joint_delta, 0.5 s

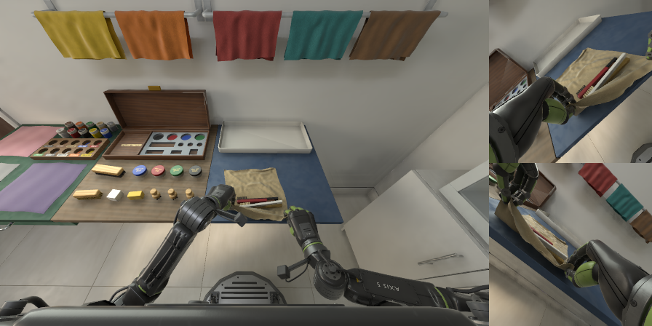R joints 7 57 -72 133 -52 -65 91, 339 -158 832, 55 6 -83, 82 15 56, 0, tips 15 45 122, 21 56 125, 4 53 124, -13 51 122, -28 53 110. L joints 3 13 -34 131 -1 -84 25, 374 52 857, 9 -10 -99, -96 25 -11, 0, tips 15 -45 122, 21 -57 125, 4 -54 124, -13 -52 122, -27 -53 109. Torso joints 438. Base. Head 0 49. Camera 98 -1 1405, 66 0 -75, 0 -100 0

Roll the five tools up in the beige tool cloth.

R599543535556776529389500t502512495i499490496m500498499r500501500l500500500 L500500500500500500500501t501489496i499510496m500503499l500500500 B500500500
